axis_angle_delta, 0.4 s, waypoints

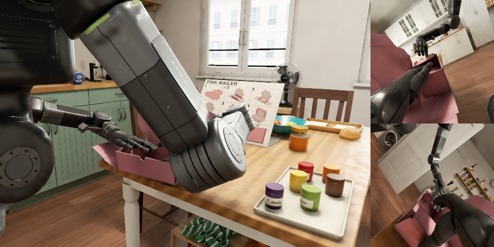R 418 -76 85, 11 50 -86, -30 84 45, 96, tips 15 -12 123, 21 106 124, 4 106 125, -12 107 122, -28 105 102. L 402 119 6, -11 -49 -87, -17 87 -46, 28, tips 56 -104 74, 26 -142 100, 4 -153 102, -18 -144 97, -40 -121 87. Base. Camera -186 -553 353, 78 58 -22, 60 -80 1

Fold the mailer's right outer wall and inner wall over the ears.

right position: 0.0 0.1 0.1; rotation: 0.88 0.42 0.23 0.9; thumb: 0.0 0.3 0.0; index: 0.0 0.0 0.0; middle: 0.0 0.0 0.0; ring: 0.0 0.0 0.0; little: 0.0 0.0 0.0
left position: -0.1 0.0 -0.2; rotation: -0.08 0.98 -0.15 0.5; thumb: -0.1 0.0 0.0; index: 0.0 -0.3 -0.3; middle: 0.0 0.0 0.0; ring: 0.0 0.0 0.0; little: 0.0 -0.1 -0.2
base: 0.0 0.0 0.0
